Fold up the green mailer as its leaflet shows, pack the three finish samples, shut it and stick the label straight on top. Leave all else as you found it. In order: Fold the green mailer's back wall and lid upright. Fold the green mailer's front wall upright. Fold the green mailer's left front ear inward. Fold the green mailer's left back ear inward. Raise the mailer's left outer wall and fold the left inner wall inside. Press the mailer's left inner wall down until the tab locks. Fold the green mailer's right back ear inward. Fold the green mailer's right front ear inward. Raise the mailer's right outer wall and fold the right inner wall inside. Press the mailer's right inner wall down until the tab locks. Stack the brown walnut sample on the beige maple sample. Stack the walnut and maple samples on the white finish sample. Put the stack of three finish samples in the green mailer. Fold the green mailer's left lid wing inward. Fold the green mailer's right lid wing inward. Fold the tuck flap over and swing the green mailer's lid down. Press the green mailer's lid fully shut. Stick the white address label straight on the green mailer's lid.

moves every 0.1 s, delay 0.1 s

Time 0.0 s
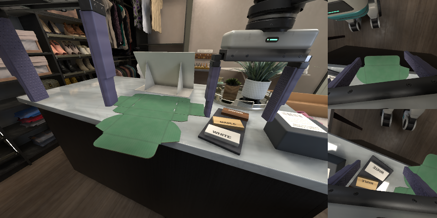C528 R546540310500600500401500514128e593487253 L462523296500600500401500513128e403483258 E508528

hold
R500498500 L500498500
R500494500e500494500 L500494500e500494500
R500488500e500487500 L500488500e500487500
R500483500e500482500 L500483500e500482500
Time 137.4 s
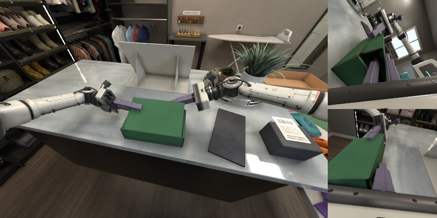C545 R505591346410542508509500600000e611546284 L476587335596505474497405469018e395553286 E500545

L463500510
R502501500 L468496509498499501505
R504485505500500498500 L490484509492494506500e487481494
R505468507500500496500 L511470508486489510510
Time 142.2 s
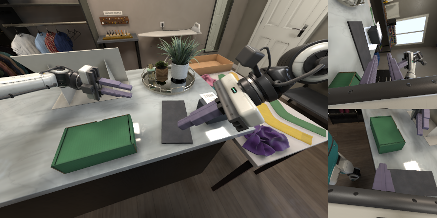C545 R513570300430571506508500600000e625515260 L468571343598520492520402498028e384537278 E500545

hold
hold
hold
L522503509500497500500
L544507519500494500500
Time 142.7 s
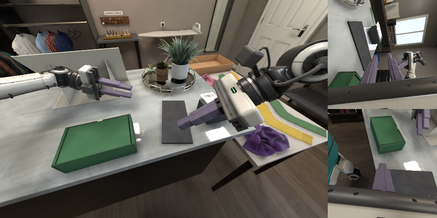C545 R513570300430571506508500600000e625515260 L468571343598520492520402498028e384537278 E500545

L554508522500493500500
L553508523500492500500
L552508522500492500500e524503520
L552508522500492501500
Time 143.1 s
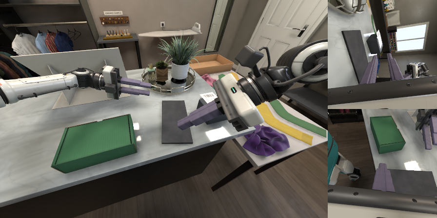C545 R513570300430571506508500600000e625514260 L489573352598520502520402500028e392539286 E500545

L552508523500492501500
L552508523500492500500
L552508523500492500500
L552508523500492500500
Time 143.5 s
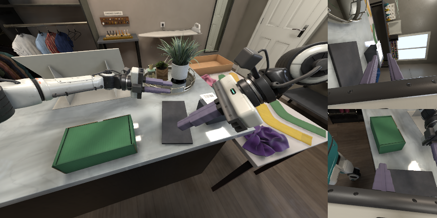C545 R513571300430571506508500600000e625515260 L512578361597521512520402503028e405542294 E500545

L552508523500492500500
L552508523500492500500
L552508523500492500500
L548507521500492500500
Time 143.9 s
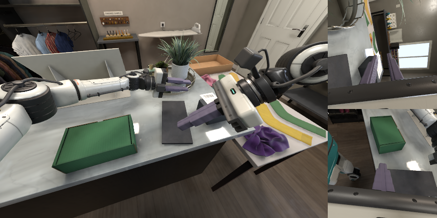C545 R513571300430571506508500600000e625515260 L535581371595520522520402505028e424547300 E500545

L530505513
L510501505
hold
hold
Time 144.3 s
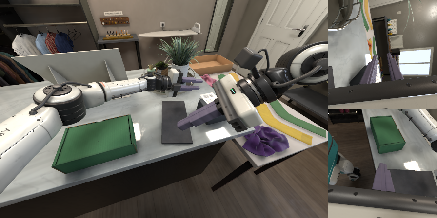C545 R513571300430571506508500600000e625515260 L548583377594521528520402506028e438550302 E500545

L504516497e503507499
L507530493
L508526490
L507512490
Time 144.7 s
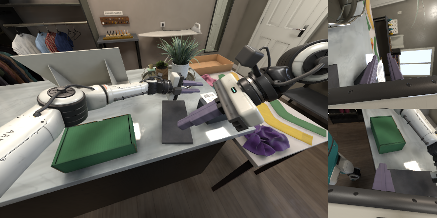C545 R513570300430571506508500600000e625514260 L550589375594521528520402506028e440553301 E500545

L507505488
L508502488500500501497
L508501489
L507501490500500500500
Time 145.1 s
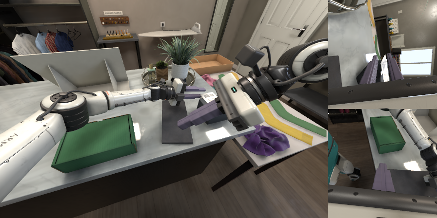C545 R513570300430571506508500600000e625514260 L553592370594521528520402506028e439555301 E500545

L504500494
L501500498
hold
L500500500500500500475
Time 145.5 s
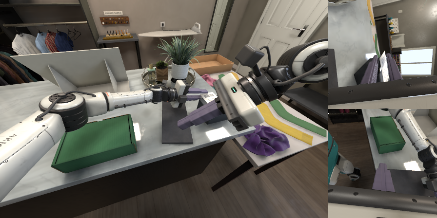C545 R513570300430571506508500600000e625514260 L555592367594521529520402506025e438555301 E500545

hold
hold
hold
hold
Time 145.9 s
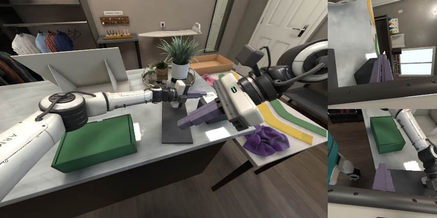C545 R513570300430571506508500600000e625514260 L555592367594521529520402506000e438555301 E500545

hold
L500495500500500499500
L500489500501500498500
L500483501502500496500
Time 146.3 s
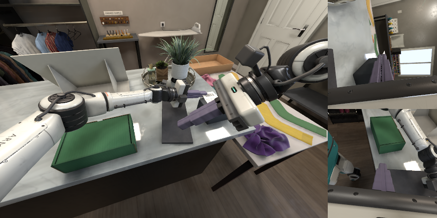C545 R513570300430571506508500600000e625514260 L555591367594520529519402506000e438556301 E500545

L499478503502500494500
L499475502502500493500
L499470502502500493500
L499462503502500493500
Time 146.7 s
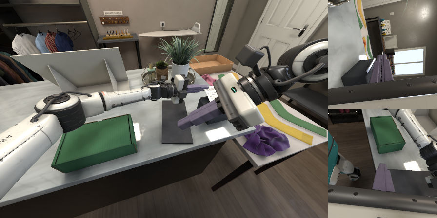C545 R513570300430571506508500600000e625514260 L555581368595510529510401503000e435556300 E500545

L499458504502500494500
L499472503
L500490501
hold
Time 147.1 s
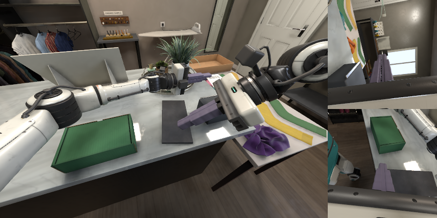C545 R513570300430571506508500600000e625514260 L554567370595504530504400501000e434553301 E500545

hold
L481501492
L461501484
L451500481
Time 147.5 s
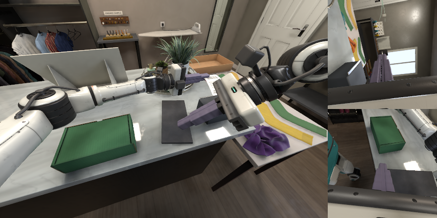C545 R513570300430571506508500600000e625514260 L548567367595504530504400501000e429553300 E500545

L453500480
L455501479
L455502479e457495480
L454501480
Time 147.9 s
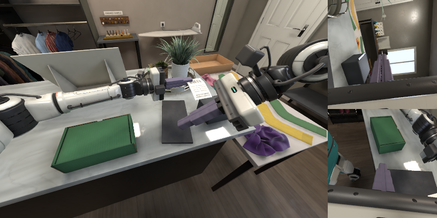C545 R513570300430571506508500600000e625515260 L528567358595504530504400501000e408553294 E500545

L453500480
L454501480
L454501480
L454501480
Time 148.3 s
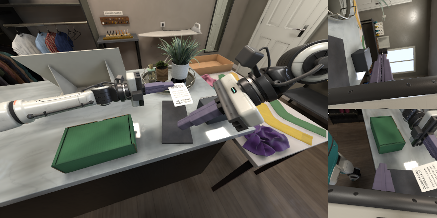C545 R513570300430571506508500600000e625515260 L508567350595504530504400501000e390551283 E500545

L454501480
L454502480
R497500500 L454502480
R480502499500497499500 L454501480
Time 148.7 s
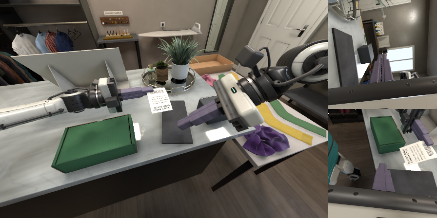C545 R513570300430571506508500600000e625515260 L488568341595504530504400501000e376549268 E500545

R462503498500494499500 L454500480
R454504498500493499500 L454501480
R454503498500493500500 L454501480
R455503497500493500500e459488531 L455501480
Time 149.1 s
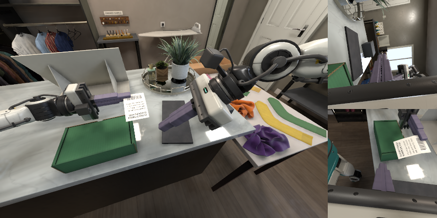C545 R497572299431572499499500600000e615509272 L467568332595504530503400501000e368546251 E500545

R455503497501493499500 L455501481
R454503498501493499500 L454500481
R454503498500493500500 L455501481
R455503498500493500500 L457509482500500499500
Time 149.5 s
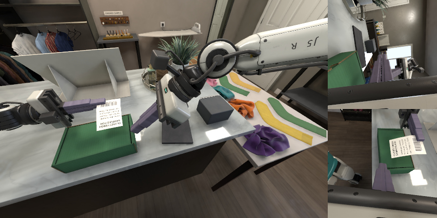C545 R476573298432573492488500599000e595505285 L447568324595504530504400501000e364543237 E500545

R456503498500494500500 L460518484
R455503498501494500500 L468529488501501498500
R455503498501493500500 L478536493501501497500
R455504498500493500500e453510510 L489525497
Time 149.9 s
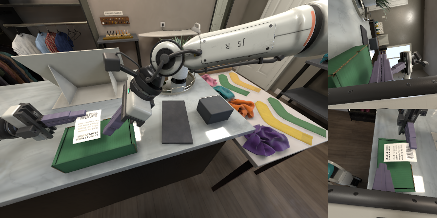C545 R456574297434574485478500597000e575508294 L431578318595501530501400500000e363542230 E500545

R458504498500494500500 L497509499
R475501498501496500500
R492500500
hold
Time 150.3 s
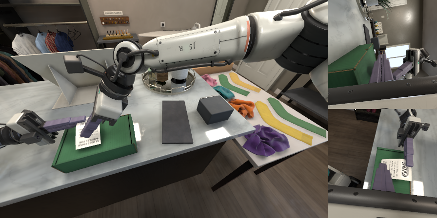C545 R442576296437575480470500595000e558512297 L429582317596500530500400500000e363544233 E500545

R501500501
R500501500 L500500500
R497505499 L500504499500499501500
R494511497 L501508498499499502500
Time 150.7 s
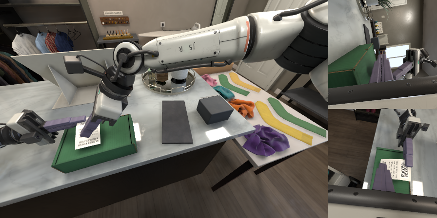C545 R442576297436574480470500595000e558512297 L429582317595500530500400500000e363544233 E500545

R492513496 L501510498499500502500
R491513496 L501510498499500502500
R491513497 L501510498499499502500
R492513497 L500509497500499502500
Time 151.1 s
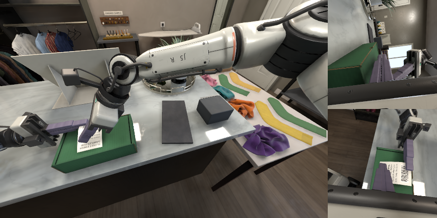C545 R438582295436574480470500595000e554515297 L430587316595504530503400501000e363544232 E500545

R495513498 L500506498
R499513499
R500513500
R500513500
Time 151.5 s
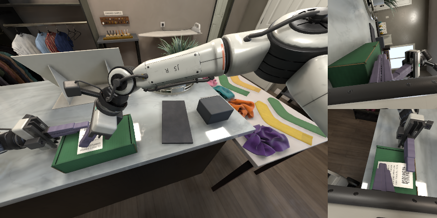C545 R436587294436574480470500595000e552517298 L430589315595505531505400501000e363544232 E500545

R500513500
R500511500 L500500500500500500510
R501507499
hold
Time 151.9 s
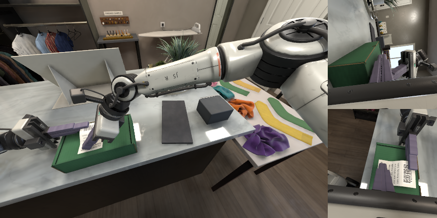C545 R436591295435574480470499595000e551520299 L430589315595505531505400501000e363544232 E500545

R501506499
L499500501
L493499505499500501500
L487498510
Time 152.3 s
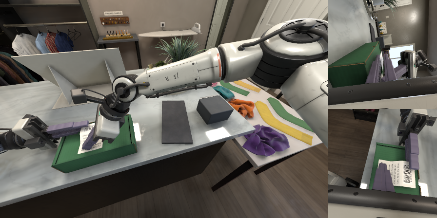C545 R436591295435573480470499595000e551520299 L430589316595505531505400501010e363544232 E500545

L482498513
R501505499 L483497512500500501500
R501497499 L481495504499500504500
R500490500500500498517 L477493496498500506500
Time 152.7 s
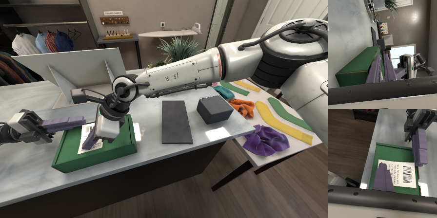C545 R436591295435574480470499595000e551520299 L423587320595507530507400502010e364545235 E500545

R496489509 L475491493498500506500
R494494519500500500534 L476490493498500506500
R493498525 L476492494497500507500
R493500523 L476491494498500507500
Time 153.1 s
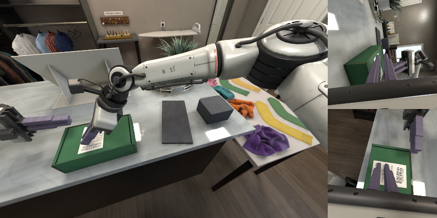C545 R435588300436574480470500595021e550521299 L412584317594518530517402506010e363542230 E500545

R496505513 L475491493498500506500
R498509505 L477491493498500506500
R500511501 L486495496
R500510500 L496499499
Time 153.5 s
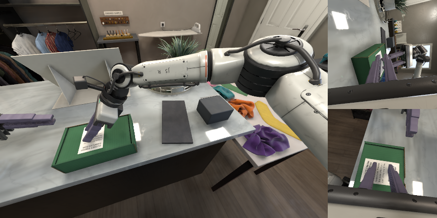C545 R433591305436574480470500595034e547525299 L402580315591528530526404508010e363540226 E500545

R500498500
R500489502
R496488511
R494494519
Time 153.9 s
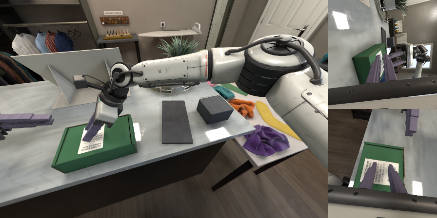C545 R433589306436574480470500595034e548525299 L401580315591528530526404509010e363540226 E500545

R496503513
R499510505
R500512501e499503500
R500510500
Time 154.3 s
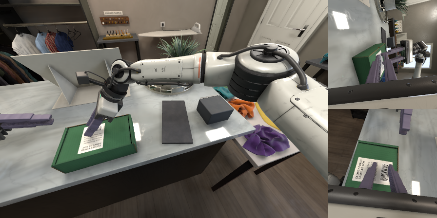C545 R432591311436574480470500595034e545528299 L401580315591527530526404509010e363540226 E500545

R499497499
R499489499
R499489500
R501495500
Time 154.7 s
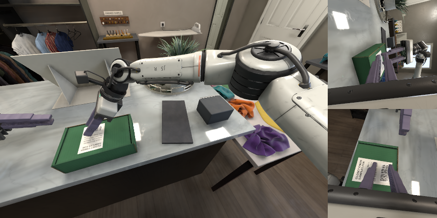C545 R431589310436574480470500595034e544527299 L401580315591527530526404509010e363540226 E500545

hold
hold
R512483499500500500512 L500491500500500500525
R527467499500500500519 L500483500500500500540
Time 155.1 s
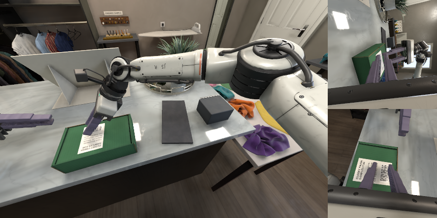C545 R432588310436574480470500595034e545526299 L401579315591527530526404509010e363540226 E500545

R538467502 L501479500500500500540
R542476505499500500522 L501481500500500500540
R545482508 L500489500500500500540
R547486510500499500504 L500497500500500500522
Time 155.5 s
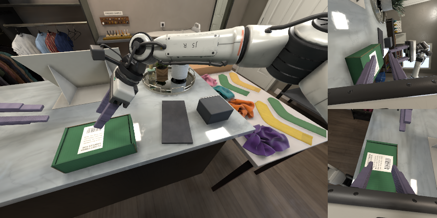C545 R449575312436574481471500596056e560518299 L401571315591528530526404508048e363539225 E500545

R547488510e540495494
R544489509
R527494506
hold
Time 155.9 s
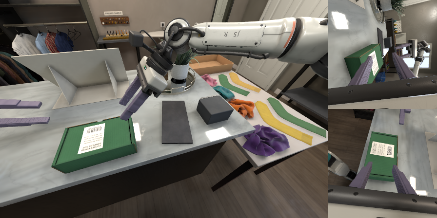C545 R468569316435574481471499596060e578517297 L401571315591528530526404509060e363539224 E500545

R500501500499500499500
L499500500
R500500500
hold
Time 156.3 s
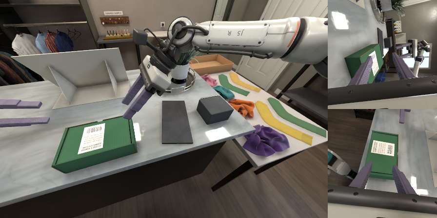C545 R469570316436574480470500596060e580517296 L401571315591528530526404509060e363539224 E500545

hold
hold
hold
hold
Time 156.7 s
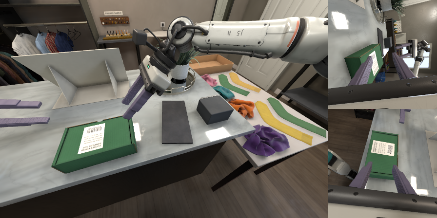C545 R469570316436574480470500596060e579517296 L401571315591528530526404509060e363539224 E500545

hold
hold
hold
hold
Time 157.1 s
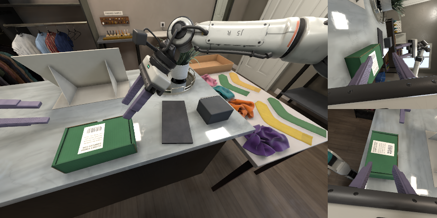C545 R469570316436574480470500596060e579517296 L401571315591528530526404509060e363539224 E500545

done
